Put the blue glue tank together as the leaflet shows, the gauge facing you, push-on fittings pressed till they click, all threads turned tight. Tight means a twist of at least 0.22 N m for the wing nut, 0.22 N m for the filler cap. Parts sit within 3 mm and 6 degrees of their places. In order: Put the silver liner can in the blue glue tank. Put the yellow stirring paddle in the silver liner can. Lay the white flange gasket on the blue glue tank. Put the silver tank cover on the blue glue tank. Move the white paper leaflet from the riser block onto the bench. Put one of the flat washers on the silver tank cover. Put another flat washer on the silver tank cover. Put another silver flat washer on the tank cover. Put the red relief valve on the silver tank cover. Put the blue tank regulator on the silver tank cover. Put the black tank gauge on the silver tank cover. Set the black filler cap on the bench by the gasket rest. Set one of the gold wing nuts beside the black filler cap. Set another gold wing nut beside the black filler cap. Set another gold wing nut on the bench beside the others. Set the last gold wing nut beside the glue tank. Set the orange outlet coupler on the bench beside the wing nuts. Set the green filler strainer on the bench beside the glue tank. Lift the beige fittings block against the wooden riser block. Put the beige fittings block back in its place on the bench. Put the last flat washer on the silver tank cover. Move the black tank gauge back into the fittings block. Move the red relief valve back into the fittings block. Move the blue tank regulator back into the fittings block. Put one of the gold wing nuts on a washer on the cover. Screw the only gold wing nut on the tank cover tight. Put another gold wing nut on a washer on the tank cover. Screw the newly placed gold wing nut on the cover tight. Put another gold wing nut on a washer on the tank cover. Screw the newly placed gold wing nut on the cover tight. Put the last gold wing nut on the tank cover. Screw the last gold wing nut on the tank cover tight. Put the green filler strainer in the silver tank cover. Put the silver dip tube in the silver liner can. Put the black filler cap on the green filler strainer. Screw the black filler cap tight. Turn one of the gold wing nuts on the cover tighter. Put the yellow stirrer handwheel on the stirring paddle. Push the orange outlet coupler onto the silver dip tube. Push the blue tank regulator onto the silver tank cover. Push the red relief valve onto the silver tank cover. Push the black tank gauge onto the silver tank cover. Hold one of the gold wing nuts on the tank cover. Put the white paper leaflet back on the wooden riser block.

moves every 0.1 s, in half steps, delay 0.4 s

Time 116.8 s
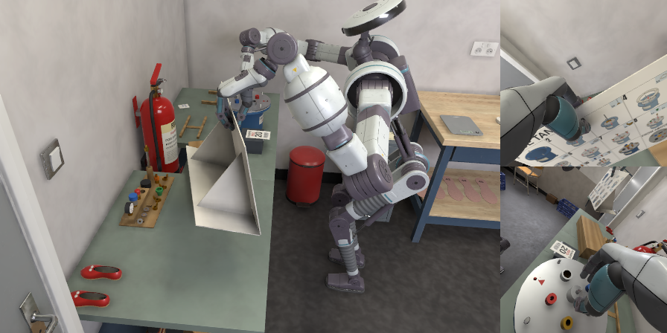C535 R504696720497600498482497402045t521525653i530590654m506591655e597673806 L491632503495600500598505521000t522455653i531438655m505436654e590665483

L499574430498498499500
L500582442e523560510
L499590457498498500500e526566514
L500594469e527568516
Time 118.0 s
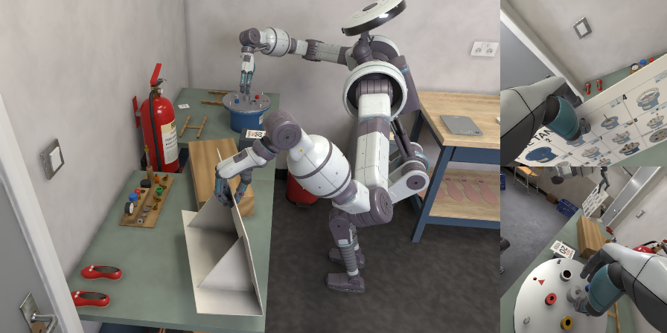C535 R504696720497600498482497402045t521525653i530590654m506591655e597673806 L491672468495600498597505525000t522455653i531438655m505436654e600698490

L500510500
L500524498502498501500
L499532496502496501500
L495530495502496500500
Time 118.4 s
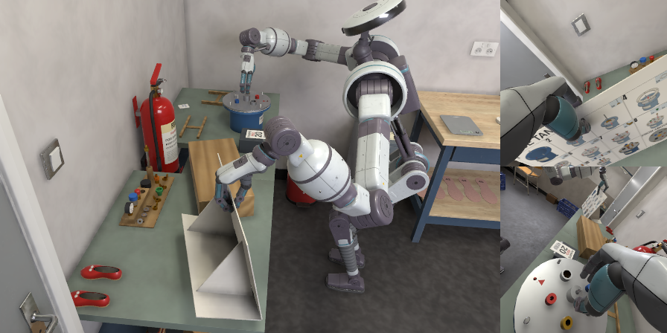C535 R504696720497600498482497402045t521525653i530590654m506591655e597673806 L491676467495600498597505525000t522455653i531438655m505436654e601700491

L478522493502498491500
L463516491504500484500
L449510488505502480500
L445516487505502478500
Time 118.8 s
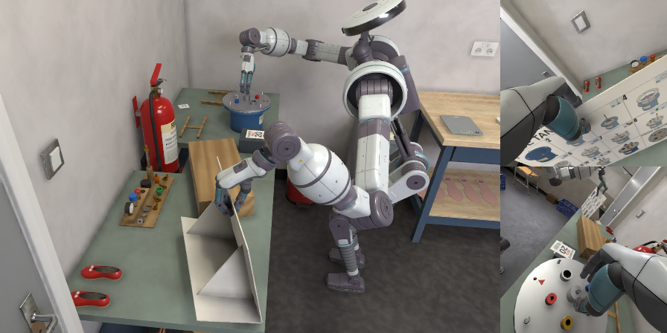C535 R504696720497600498482497402045t521525653i530590654m506591655e597673806 L491681467495600499596505526000t522455653i531438655m505436654e602703492

L443518488506500476500
L445522487506500476500
L449522488505500478500t502480493i498514494
L456524491504500483500
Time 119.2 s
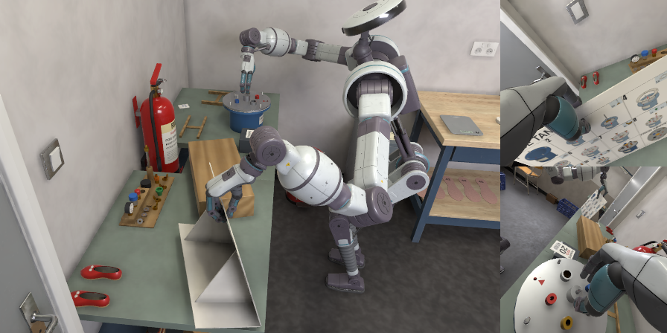C535 R504696720497600498482497402045t521525653i530590654m506591655e597673806 L486685466502600502596497527000t522455653i531438655m505436654e598695490

L466522494505500486500e479408491
L478518493503500489500
L488510495
hold
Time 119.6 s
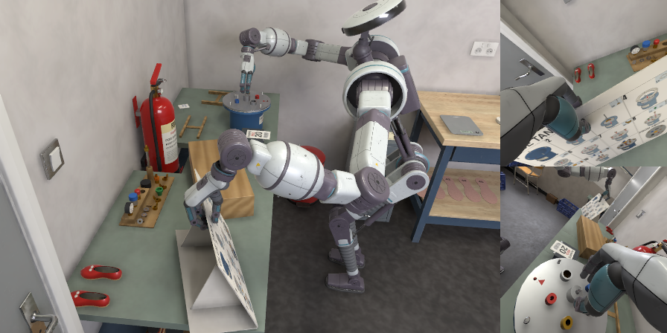C535 R504696720497600498482497402045t521525653i530590654m506591655e597673806 L475689463522597506594477526000t522455653i530438655m505436654e589675485

hold
hold
hold
Lt502485495i500510496m501505497
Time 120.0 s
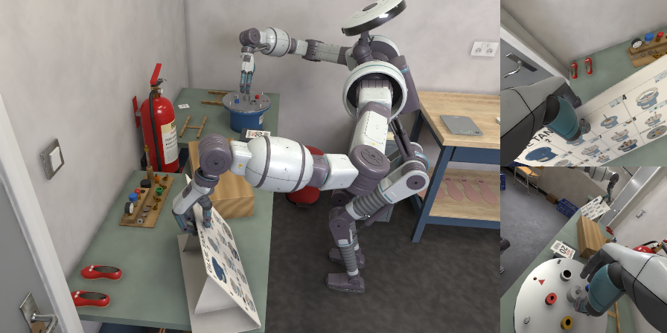C535 R504696720497600498482497402045t521525653i530590654m506591655e597673806 L470692461531595508591468525000t521455653i529437655m505436654e586658484

Lt501495499i500503499m500502499
Lt500501500i500499500m500499500
hold
Lt500501500i500499500m500499500
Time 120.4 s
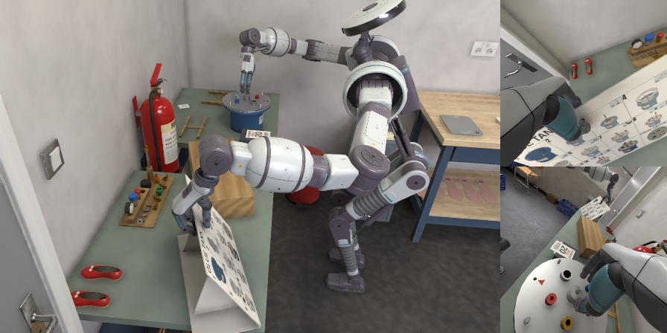C535 R504696720497600498482497402045t521525653i530590654m506591655e597673806 L470692461530595508592469525000t521455653i529437655m505436654e586658484

hold
Lt500503500i500498500m500497500
Lt500507500i500491499m500491499
Lt500509500i500480500m500485500
Lt500511500i500481498m501486500
Lt500511500i500486500m501488501
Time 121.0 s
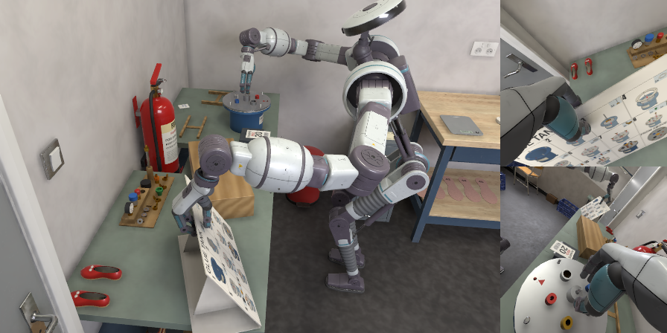C535 R504696720497600498482497402045t521525653i530590654m506591655e597673806 L470692461530595508592469525002t521457653i530435655m505434655e586659484

Lt500510500i500493500m501491500
Lt500506500
Lt500502500
L498496500t500499500
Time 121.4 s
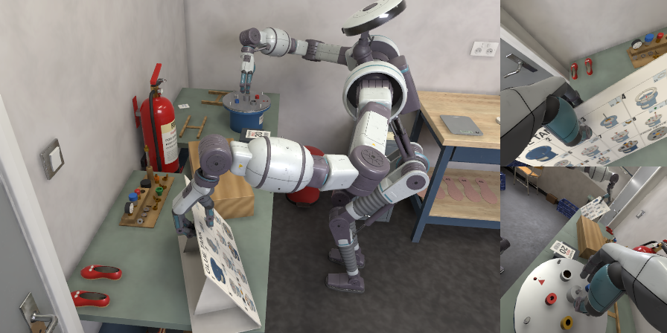C535 R504696720497600498482497402045t521525653i530590654m506591655e597673806 L470692461530595508592469525029t521467653i530416654m505419654e586659484

L487476497t500498500
L473452492
L464430489
L460422488
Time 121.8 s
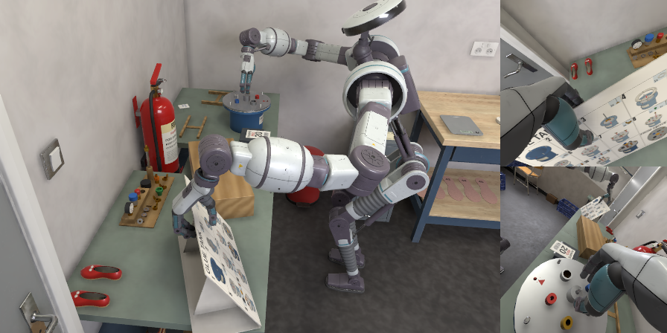C535 R504696720497600498482497402045t521525653i530590654m506591655e597673806 L470692461530595508592469525042t521474653i530412655m506412654e586659484

L460426488
L464438489
L475460492
L488482495
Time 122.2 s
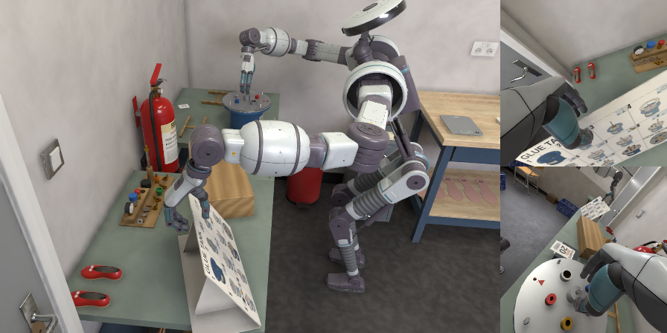C535 R504696720497600498482497402045t521525653i530590654m506591655e597673806 L464682460530595508592469525040t521473653i530412655m506412654e583639485

hold
hold
L500494502
L504476509
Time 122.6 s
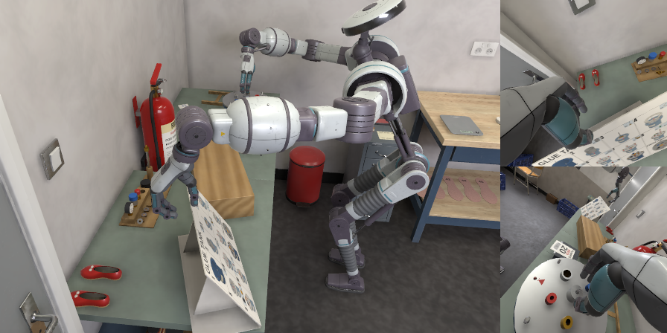C535 R504696720497600498482497402045t521525653i530590654m506591655e597673806 L458671458530595508592469525040t521473653i530412655m506412654e574622492

L510454522499502502500
L527442542499504504500e539534474
L545440563500504506500e548582461
L560448571500506506500e544614462
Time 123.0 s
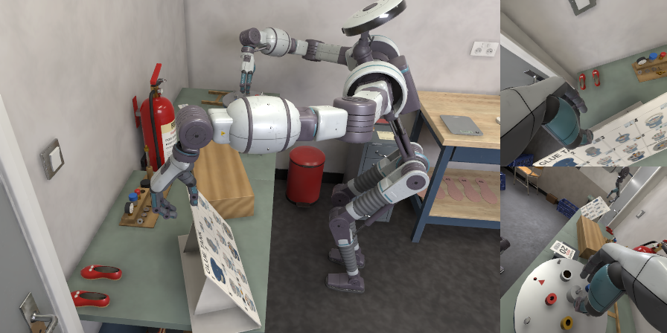C535 R504696720497600498482497402045t521525653i530590654m506591655e597673806 L458671458530595508592469525040t521473653i530412655m506412654e574621492

L567456576498508507500
L570464579498508507500
L575468582498510509500
L579470581501512510500
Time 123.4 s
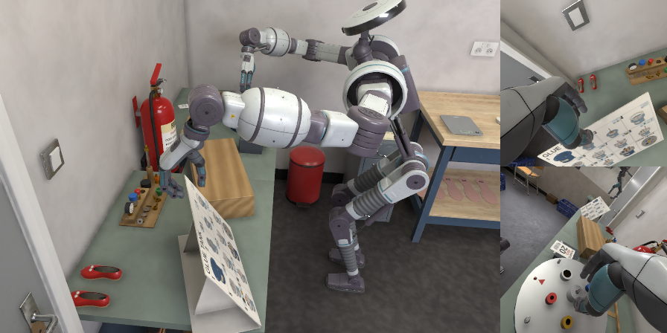C535 R504696721497600497482497402045t521525653i530590654m506591655e597673806 L464659468526596506593473523040t521473653i530412655m506412654e581629488

L580474578501512510500e510590506
L580476578499512511500
L580478578498512509500e514556505
L581482580500512508500e527540499
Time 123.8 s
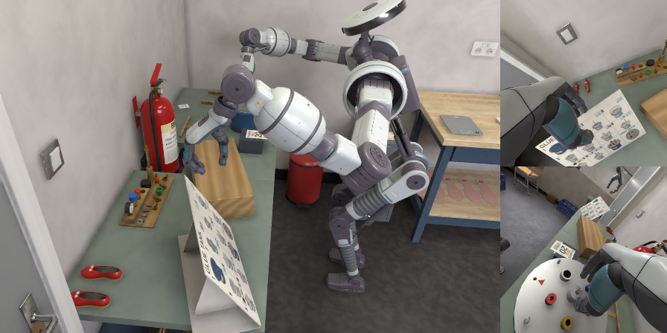C535 R504696720497600498482497402045t521525653i530590654m506591655e597673806 L479651484518598503597482518040t521473653i530412655m506412654e586655484

L581486580502512508500e540524494
L579492583502510508500e547516492
L577500583501508506500e547512492
L569516581501508504500e549514491
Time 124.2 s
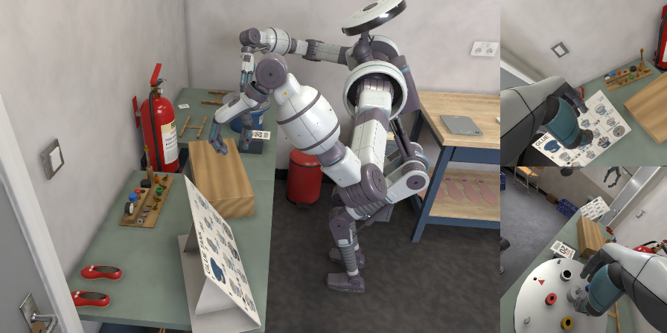C535 R504696720497600498482497402045t521525653i530590654m506591655e597673806 L492647498510600500599490511040t521473653i530412655m506412654e588673485

L559532576501506504500e548518496
L539548556502504501500e545528499
L521548534
L507536513
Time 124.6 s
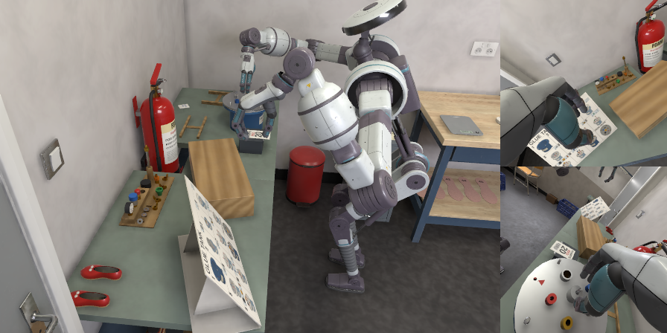C535 R504696720497600497482497402045t521525653i530590654m506591655e597673806 L508645514502600499600498505040t521473653i530412655m506412654e597678484

L501514504502502500500
hold
hold
R500484500
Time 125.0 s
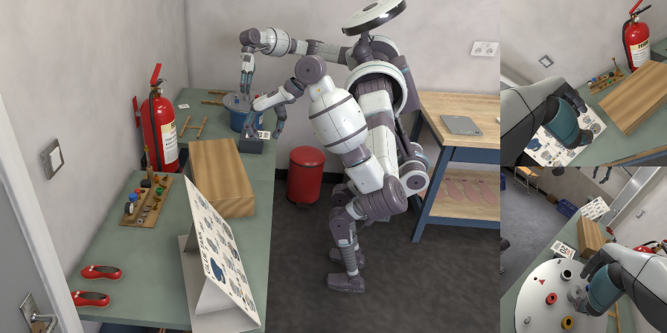C535 R504696720497600497482497402045t521525653i530590654m506591655e597673806 L517653526500600499600500502040t521473653i530412655m506412654e605683484

R500470500
R500462500
R500466500
R500478500
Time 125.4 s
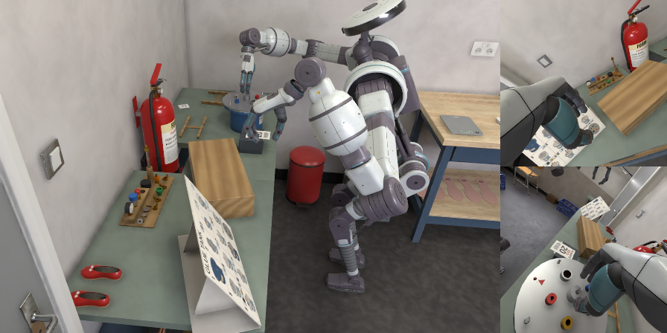C535 R504696720497600498482497402045t521525653i530590654m506591655e597673806 L517654527500600500600500501040t521473653i530412655m506412654e606685484

hold
hold
hold
B500502501
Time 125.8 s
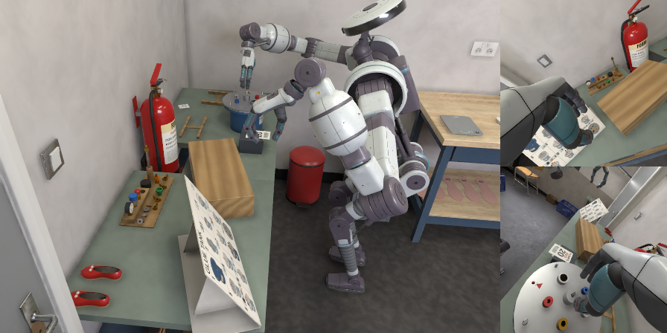C535 R504689720497600498482497402045t521525653i530590654m506591655e596671805 L517654527500600500600500501040t521473653i530412655m506412654e606685484

B501505502
B501508504
B502512505
B502515507
L500502498 B503519509
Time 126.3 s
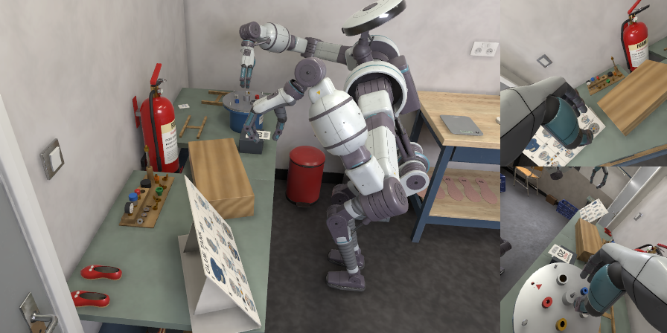C535 R504688720497600498482497402045t521525653i530590654m506591655e595671805 L517654527500600500600500501040t521473653i530412655m506412654e606685484

B503522510
B504525511
B504528512
B504530514
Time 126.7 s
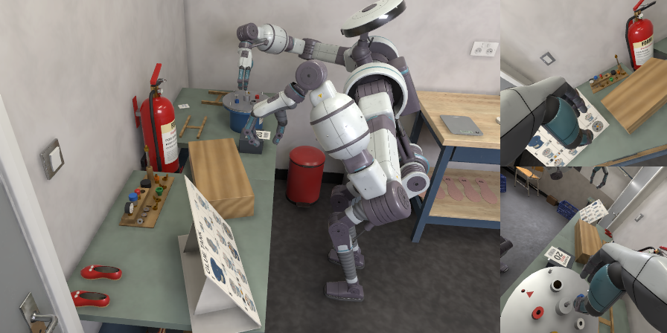C535 R500688713497600497483497401045t521525653i530590654m506591655e591671800 L517654519500600500600500503040t521473653i530412655m506412654e607685479

B505533515
B505535516
B505537517
B505538518
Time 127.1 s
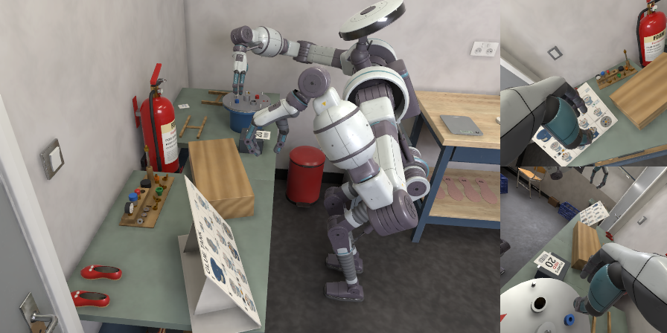C535 R494688698497600497487497401045t521525653i530590654m506591655e583671789 L517654505500600500600500506040t521473653i530412655m506412654e608685469

B506539519
B506540519
B506542519
B506542519
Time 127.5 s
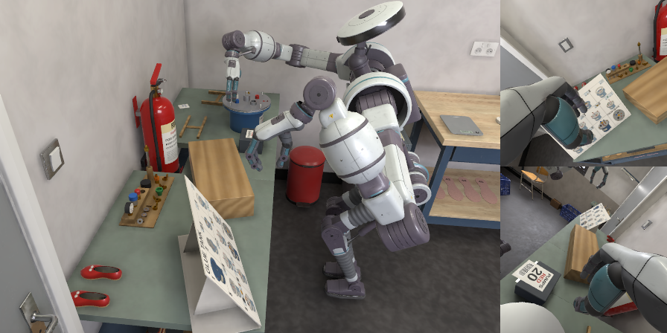C535 R486688676497600497491497400045t521525653i530590654m506591655e571671772 L518654485500600500599500510040t521473653i530412655m506412654e611685453

B506542519
B506542519
B505541519
B505540518
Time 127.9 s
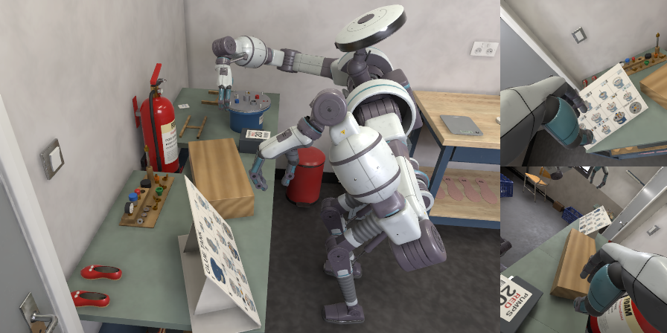C535 R478688652497600497497497400045t521525653i530590654m506591655e558671752 L520654462500600500599500516040t521473653i530412655m506412654e615685436

B505539518
B506538517
L500500500 B505536517
B505534516
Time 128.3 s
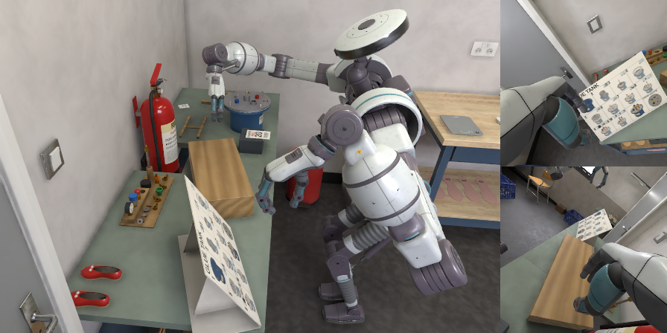C535 R472688626498600497502497400045t521525653i530590654m506591655e545671730 L524654439500600500598500521040t521473653i530412655m506412654e620685418

B505532515
B505529513
B504527512
B503524511
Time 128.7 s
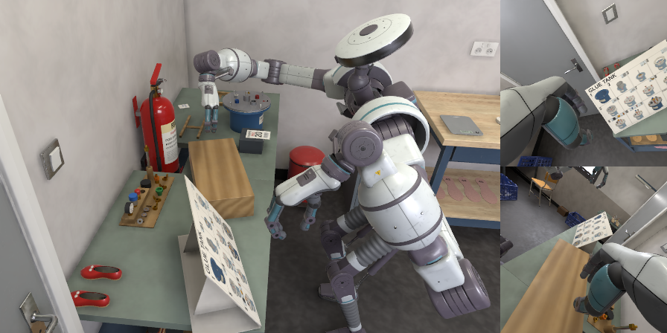C535 R467688603498600497507497400045t521525653i530590654m506591655e535671710 L528654418500600500597500526040t521473653i530412655m506412654e625685402

B503521510
B502517508
B502514506
B502511505
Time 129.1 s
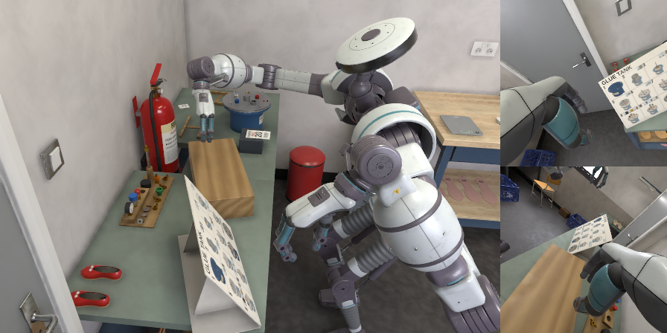C535 R464688585498600497511497401045t521525653i530590654m506591655e528671694 L532654403500600500596500530040t521473653i530412655m506412654e630685389

B501507503
hold
hold
hold
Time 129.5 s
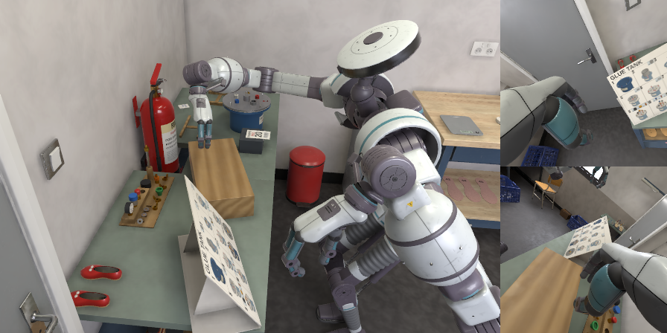C535 R463688575498600497513497401045t521525653i530590654m506591655e524671684 L535654394500600500595500531040t521473653i530412655m506412654e633685382

hold
hold
hold
hold
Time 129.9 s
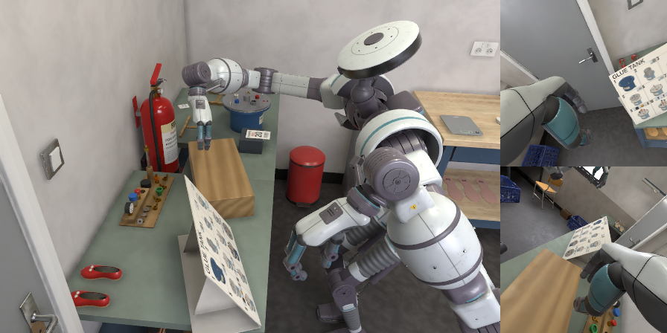C535 R463688572498600497513497401045t521525653i530590654m506591655e523671682 L536654392500600500595500532040t521473653i530412655m506412654e634685380

hold
E499500
E487499
E461497
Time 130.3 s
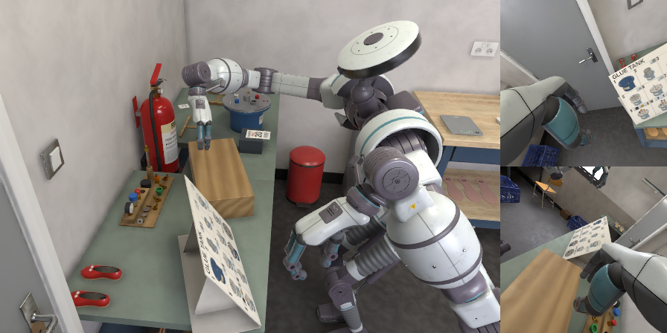C535 R463688572498600497513497401045t521525653i530590654m506591655e523671682 L536654392500600500595500532040t521473653i530412655m506412654e634685380

E428494
E402491
E392490
E405492
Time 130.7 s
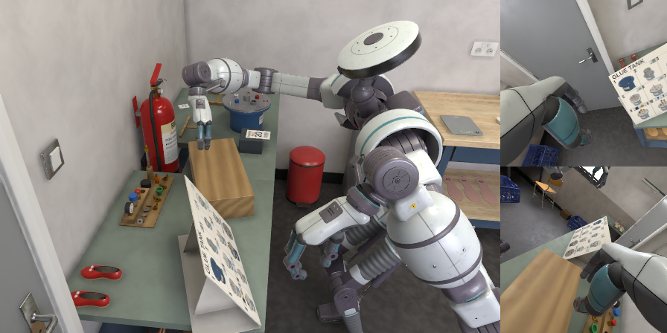C535 R463688573498600497513497401045t521525653i530590654m506591655e523671682 L536654392500600500595500532040t521473653i530412655m506412654e634685380

E435495
hold
hold
hold
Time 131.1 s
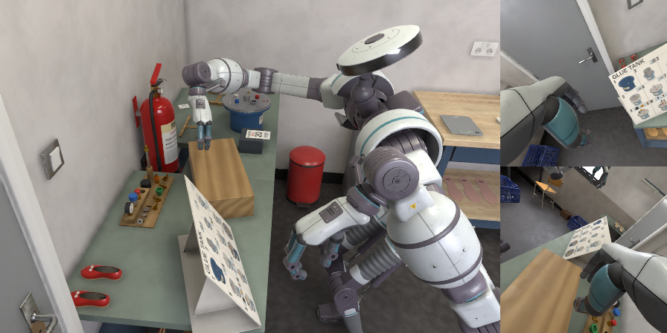C535 R463688572498600497513497401045t521525653i530590654m506591655e523671682 L536654392500600500595500532040t521473653i530412655m506412654e634685380

hold
hold
hold
hold
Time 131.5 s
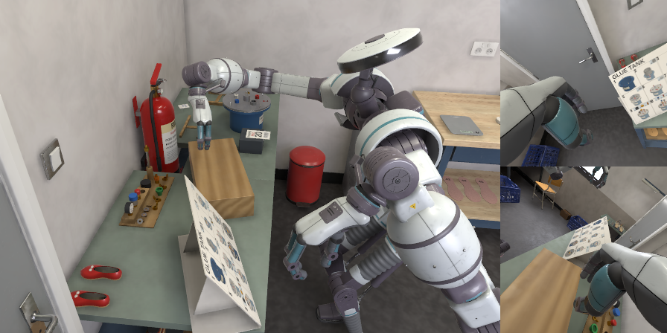C535 R463688572498600497513497401045t521525653i530590654m506591655e523671682 L536654392500600500595500532040t521473653i530412655m506412654e634685380

Rt500497501i499505502m500496498
Rt500486502i497517503m500480486
Rt500472501i494530501m501467465
Rt501469499i494530497m502471453
Rt501474496i495522495m502483459
Rt500486497m501495477
Rm501497490
Rm500499493
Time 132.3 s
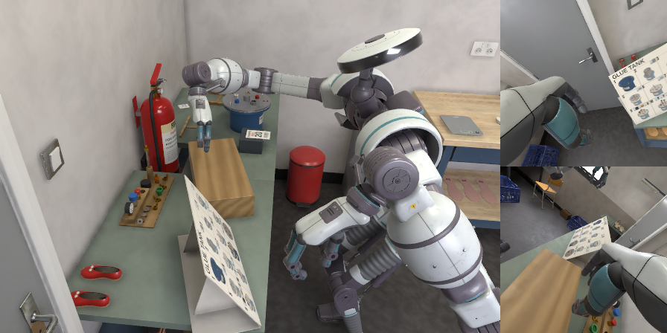C535 R463688572498600497513497401057t521512655i527608658m506571640e523671682 L536654392500600500595500532040t521473653i530412655m506412654e634685380

Rm500500494
R495492503500504500500t500504501i499496501m500501496
R486478508500514500500t500507501i499493501
R474472514500526500500t500510501i499490501
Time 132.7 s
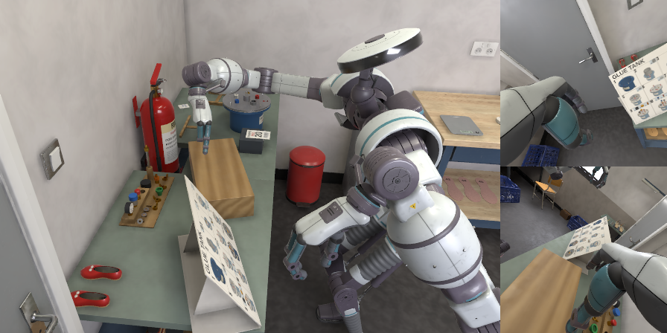C535 R463688572498600497513497401083t522488652i522627654m508554599e523671682 L536654392500600500595500532040t521473653i530412655m506412654e634685380

R463484520500534500500t500511500i500492499
R459502525500536500500t500511500i500495498
R461512521500538500500t500511500
R467514518502538499500t500511500i500497499
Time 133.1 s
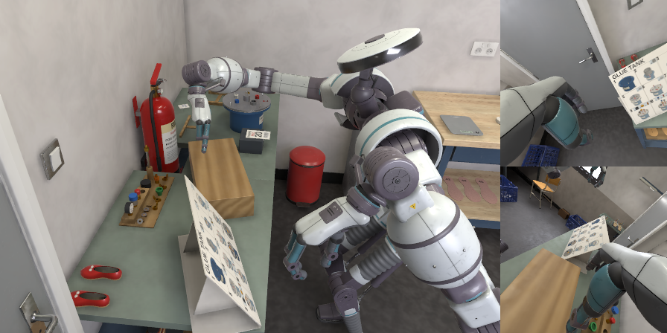C535 R462687573498600497509497400078t521490653i521622655m508554593e523670682 L536654392500600500595500532040t521473653i530412655m506412654e634685380

R472514515500538500500t500510497i500494500e516492516
R475514514500538500500t501511490i500491496
R477514513501538502500t502511485i501489491
R479514512501538502500t502509483i502490486
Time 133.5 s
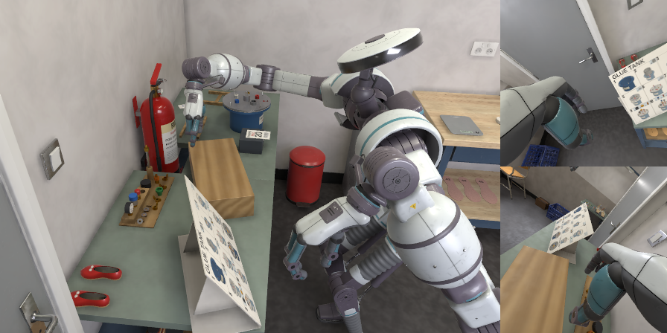C535 R455685577498600498488497401061t521502653i521612655m508554593e526668685 L536654392500600500595500532040t521473653i530412655m506412654e634685380

R479514512500538500500t502507488i503491484
R479514512500538500500t501507494i503491489
R481514511500538500500t500506498i502490495
R481514511500538500500t500503500i501497499
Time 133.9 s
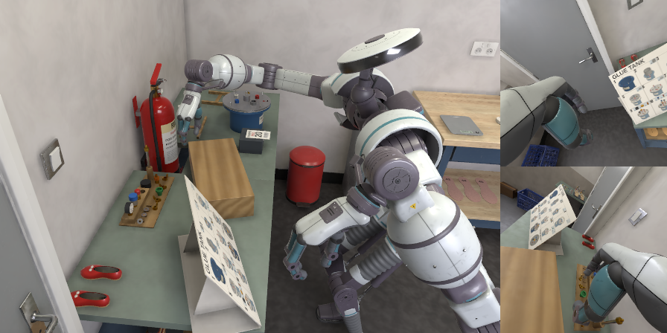C535 R448688580498600499458498409039t523519645i522601651m508554593e528667687 L536654392500600500595500532040t521473653i530412655m506412654e634685380

R481514511500538500500t500503500i500496500e501492502
R481516511500536500500t500501501i500499500
R479514512501536502500t500501499i501492498m500500499
R479516512500538500500t500499500i500499500m500500501
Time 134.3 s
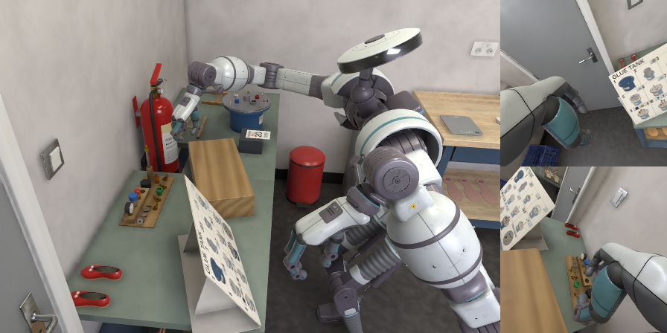C535 R445691583498600500438499422026t524526633i525590635m508554593e530667689 L536654392500600500595500532040t521473653i530412655m506412654e634685380

R477516513500538500500t500502499i500499500m500500501
R477520513500538500500t500505499i500497499m500500499
R475522514502538499500t501512497i502489496m500499496
R472524515502538499500t500501501i500501501m500500499
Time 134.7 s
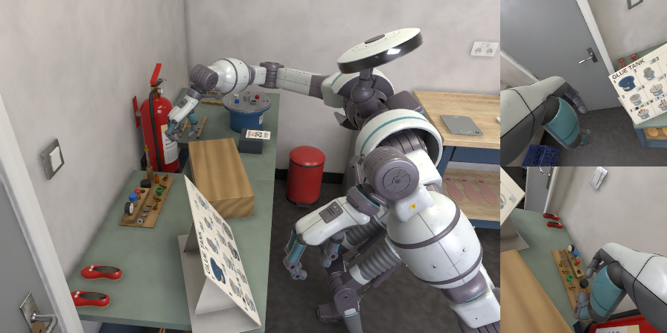C535 R440694585499600500417499444020t524530634i525585635m508554593e530667689 L536654392500600500595500532040t521473653i530412655m506412654e634685380

R467528518502538499500t500498501m500500501
R467536518500536500500e488510486
R472546515500532500500e487510484
R481540511501524502500m500500501
